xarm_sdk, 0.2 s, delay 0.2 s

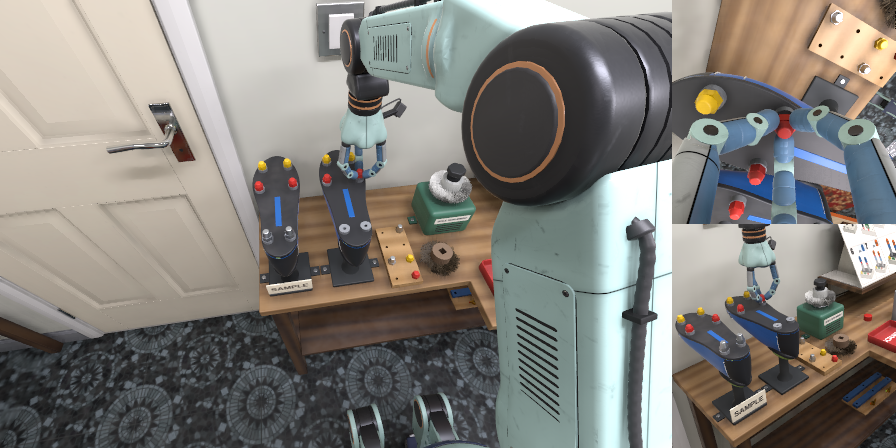R 532 68 206, 0 -1 -100, -100 9 0, 12, tips 0 -13 146, 12 7 146, -13 7 146. Base. Head -9 52. Camera 55 198 647, 61 -10 -79, -16 -99 0
arm.set_servo_cartesian([532.5, 68.2, 205.7, -179.9, -0.5, -95.1])
arm.set_gripper_position(71)
arm.move_thumb(0.0, -13.2, 146.1)
arm.move_index(12.3, 6.9, 145.9)
arm.move_middle(-12.6, 7.2, 146.1)
base.move(0.0, 0.0, 0.0)
head.move(-9.2, 52.0)

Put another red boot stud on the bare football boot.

arm.set_servo_cartesian([532.1, 68.4, 201.7, -179.8, -0.5, -125.6])
arm.set_gripper_position(1)
arm.move_thumb(0.0, -3.8, 141.5)
arm.move_index(0.1, -0.4, 138.8)
arm.move_middle(0.0, -0.4, 138.9)
base.move(0.1, -0.1, 0.0)
